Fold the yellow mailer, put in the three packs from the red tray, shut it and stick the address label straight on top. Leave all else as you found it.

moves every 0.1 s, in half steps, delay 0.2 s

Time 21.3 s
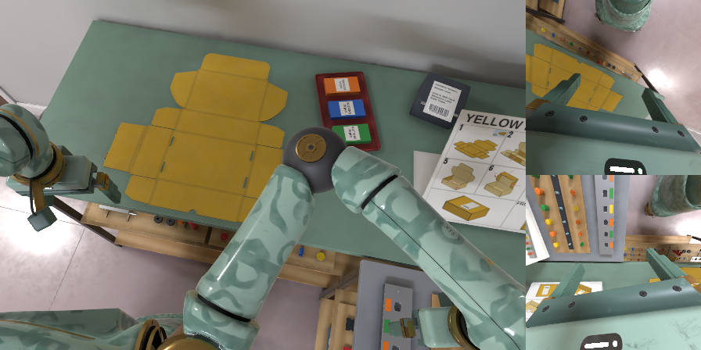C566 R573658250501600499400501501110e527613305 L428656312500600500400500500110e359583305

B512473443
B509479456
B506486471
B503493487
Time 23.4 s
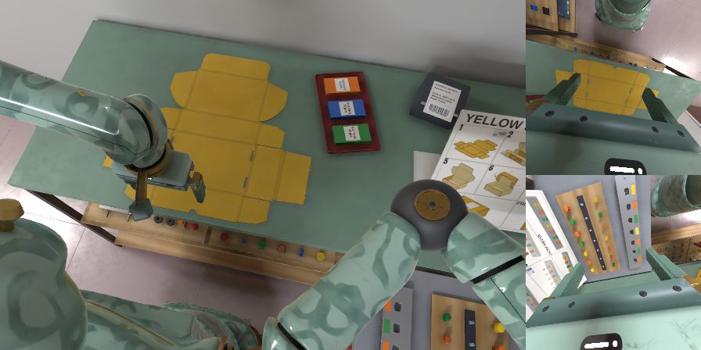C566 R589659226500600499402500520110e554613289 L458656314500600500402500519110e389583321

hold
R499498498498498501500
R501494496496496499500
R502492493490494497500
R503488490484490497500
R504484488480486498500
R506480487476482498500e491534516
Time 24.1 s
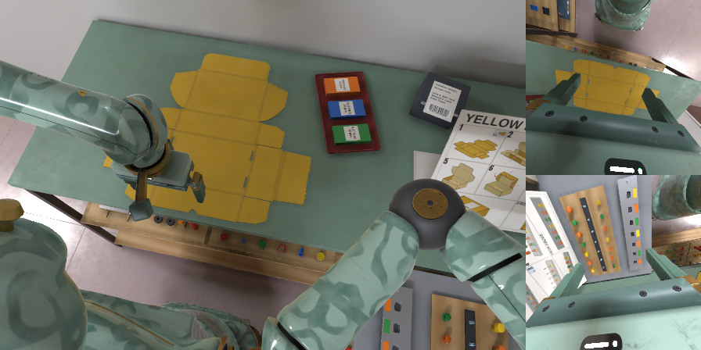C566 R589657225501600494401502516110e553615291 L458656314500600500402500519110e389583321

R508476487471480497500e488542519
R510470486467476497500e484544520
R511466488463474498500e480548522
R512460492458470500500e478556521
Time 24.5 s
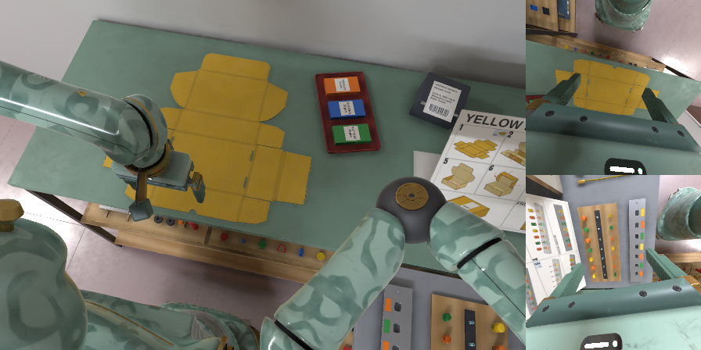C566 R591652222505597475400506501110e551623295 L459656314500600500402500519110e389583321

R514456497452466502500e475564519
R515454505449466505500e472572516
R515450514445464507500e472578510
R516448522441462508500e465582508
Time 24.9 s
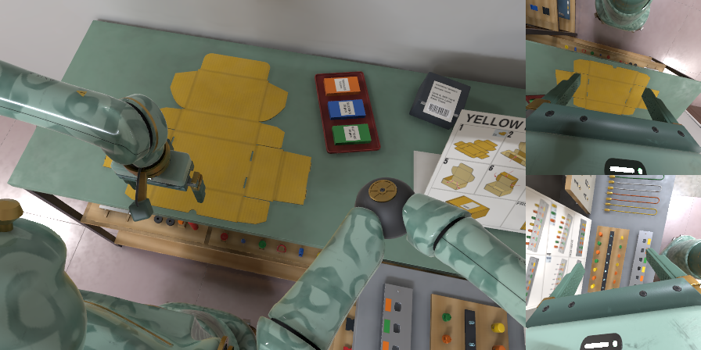C566 R594643221514583446403501476110e545637299 L458656314500600500402500519110e389583321

R518448534436460512500e460588501
R517450549433458515500e458594494
R516458562430458518500e452598485
R514466576426458519500e447602476
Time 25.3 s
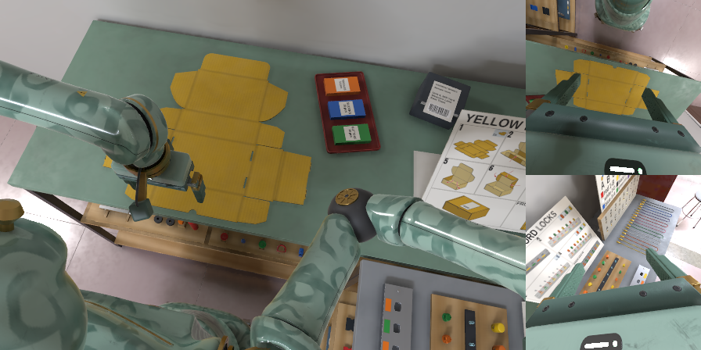C566 R597632228529553421415477453110e537656299 L458656314500600500402500519110e389583321

R513476591423458523500e443602465
R507490604419458524500e439602454
R502508614416460525500e433598443
R492524622414462526500e431594431
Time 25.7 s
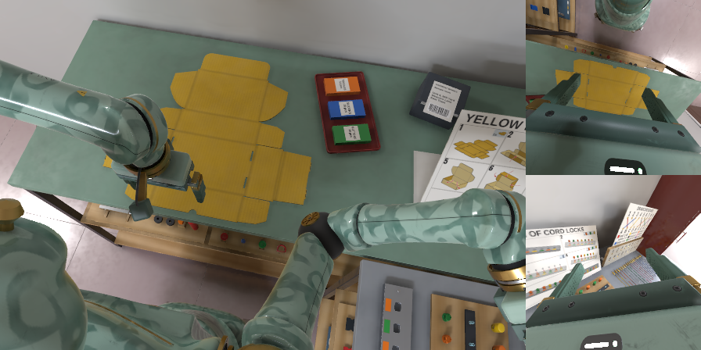C566 R600625247551511415437437454110e524678292 L458656314500600500402500519110e389583321

R479536628409464524500e429588419
R458534629402470511500
R426508645394476486500e445566398
R391472659394480457500e469548405
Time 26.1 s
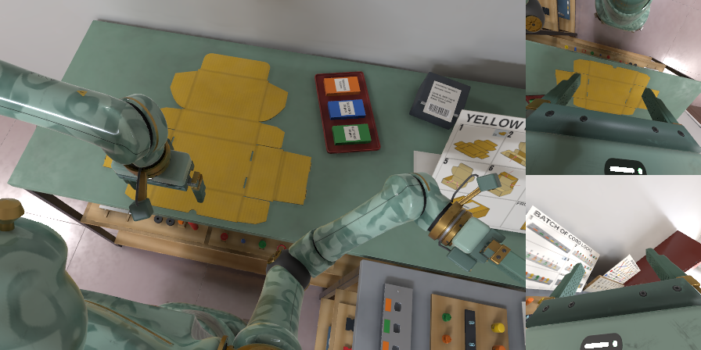C566 R598630272572476435458410488110e512693280 L458656314500600500402500519110e389583321

R368456663405480436500e494530422
R359466660420474429500e514520442
R344490671422468430500e526514453
R328528694417460434500e536506464
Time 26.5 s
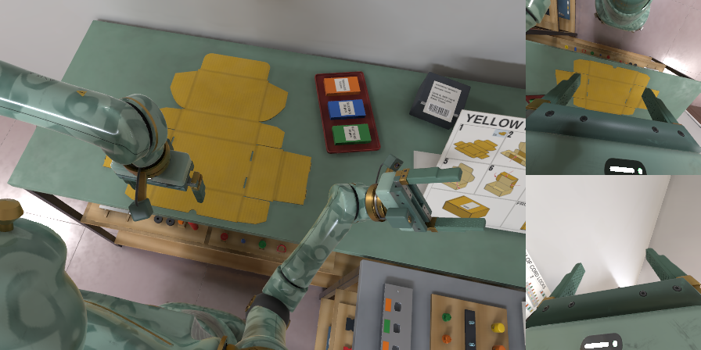C566 R571626310558419492430446546110e505704258 L458656314500600500402500519110e389583321

R314572720410448443500e545498484
R333596713414446467500e549490513
R360592687423452491500e547482537
R380578659427458504500
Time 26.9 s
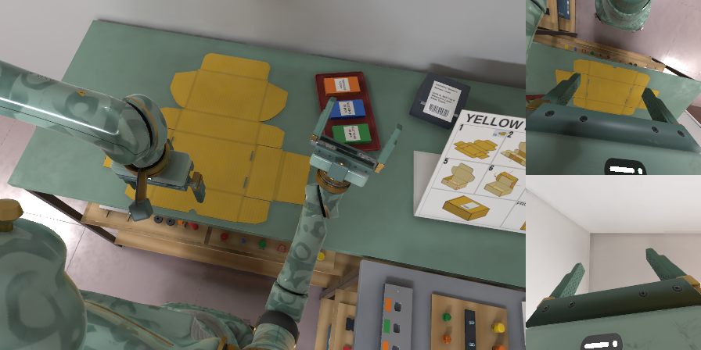C566 R533636353512419557406509532110e511704256 L458656314500600500402500519110e389583321

R385574638431460507500
R390576617431464507500
R398582595429470504500
R407588573430476499500e534450567
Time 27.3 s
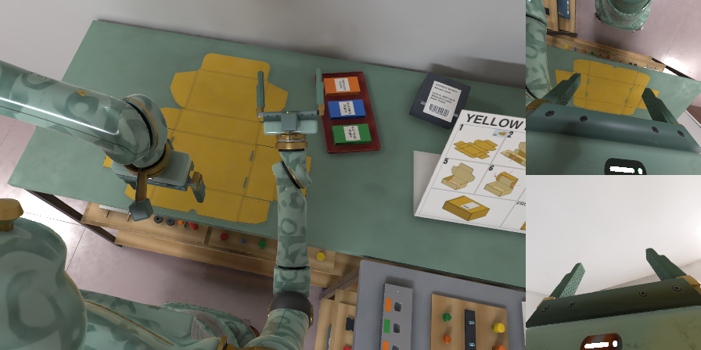C566 R506654387490458590401514495110e519698269 L458656314500600500402500519110e389583321

R425594552430482493500e530448562
R445596532431486486500e533444558
R470596512432490481500e534442554
R495592498435496478500e532440548
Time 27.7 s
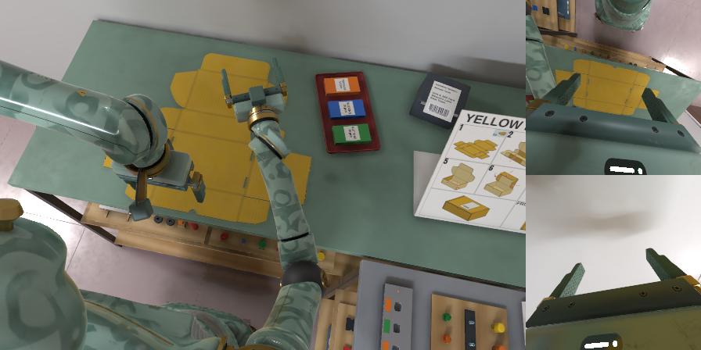C566 R487675401474508596404508474110e524688282 L458656314500600500402500519110e389583321

R514586486438502475500e530438544
R536576477443506476500e529438541
R555566468443510477500e527438535
R565552462445516481500e523438530
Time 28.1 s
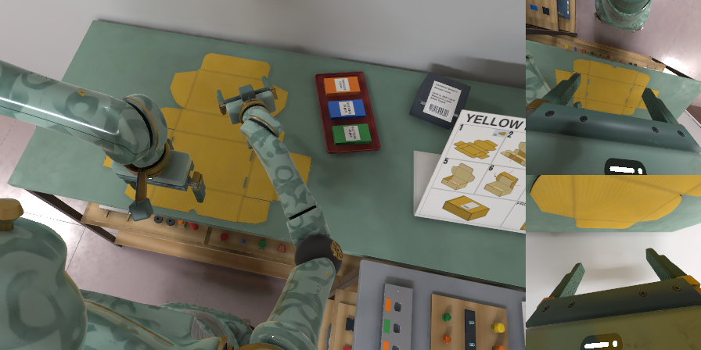C566 R487696400480555581406511469110e531675291 L458656314500600500402500519110e389583321

R572538458451522487500e524440527
R568524459458526496500e524446519
R561514462464528500500e522452514
R551506465472528504500e520458510
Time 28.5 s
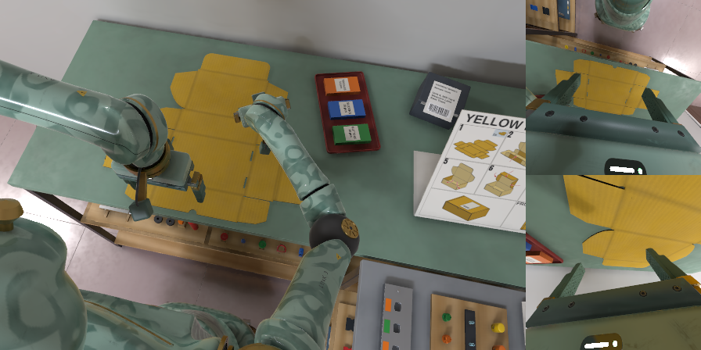C566 R502708392498583556403513478110e537663296 L458656314500600500402500519110e389583321

R546502469477530508500e519462506
R539498473480528509500e516466503
R529498475484526510500e513472502
R526498478488524508500e513478502
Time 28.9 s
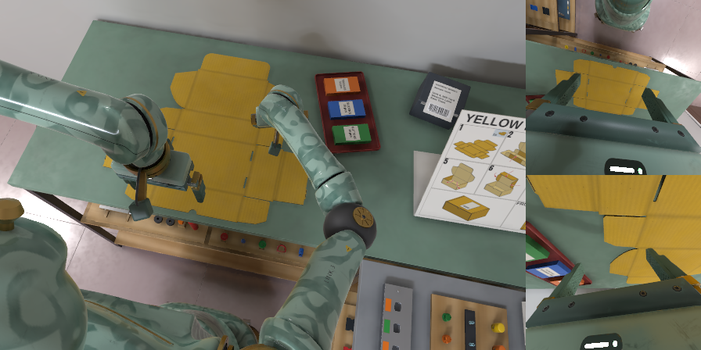C566 R514710384505592538400507498110e541655297 L458656314500600500402500519110e389583321

R521496482490520508500e511482500
R516496486491514505500e507486502
R511498490493510505500e504488501
R506498494495508504500
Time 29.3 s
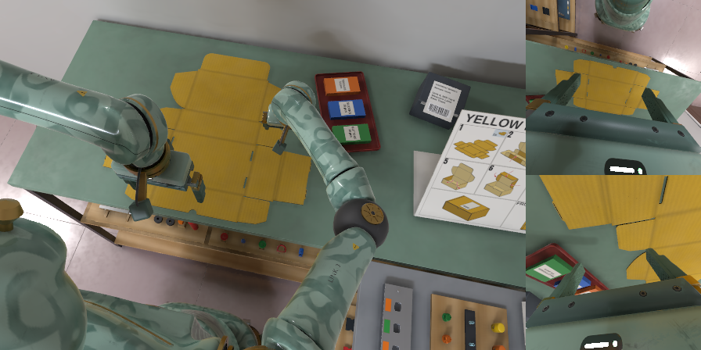C566 R519710380505596528401501514110e544651297 L459656314500600500402500519110e389583321

R504498494
R501498497
hold
hold
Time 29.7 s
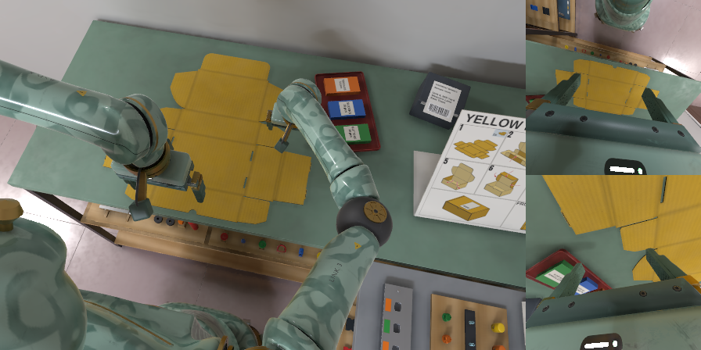C566 R521710378505597525402500519110e544650296 L458656314500600500402500519110e389583321

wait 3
R499498498
hold
hold
L481518536504500499460
L461536575506500498460
L453542589508500497460
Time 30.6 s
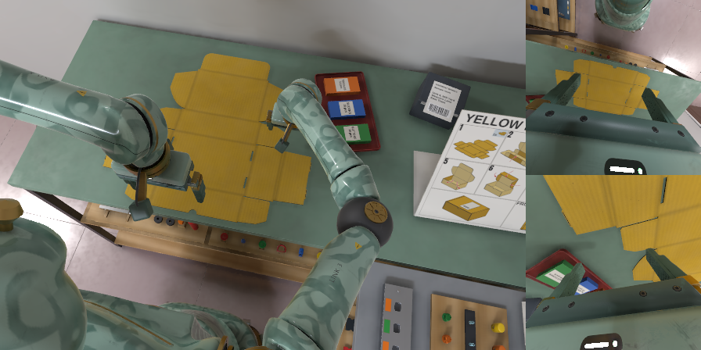C566 R521710378505597525402500519110e544650296 L458656314500600500402500519110e389583321

L453542591508500499460
L455542588508500499460
L456542587510500499464
R499500498 L455544588510500499500
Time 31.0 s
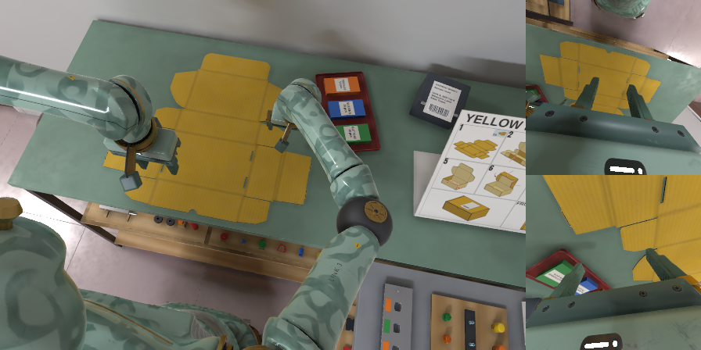C566 R521710378505597525402500519110e544650296 L448666334501600505402500519025e377593328

L455542588510500499500
L455542590510500499500
L455542590510500499500
L455542588508500497500
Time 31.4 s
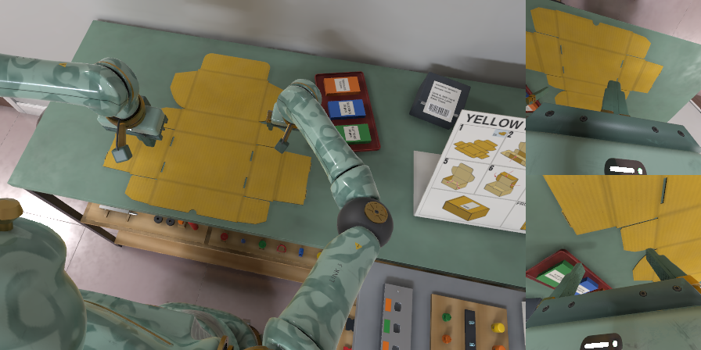C566 R521710378505597525402500519110e544650296 L438676354502599512402500519000e368603331

L455542588508500497500
L455540590510500499500
L455540590512500498500
L455542590509500497500
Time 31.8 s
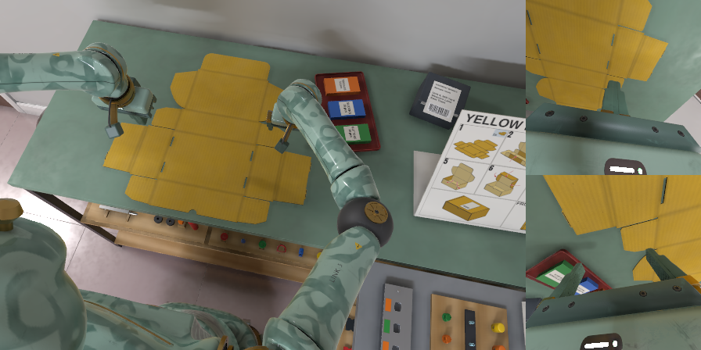C566 R521710378505597525402500519110e544650296 L428685373503599517402500519000e363613333

L455544588509500497500
L461554577510500499500
L471564561508498499500
L483568536
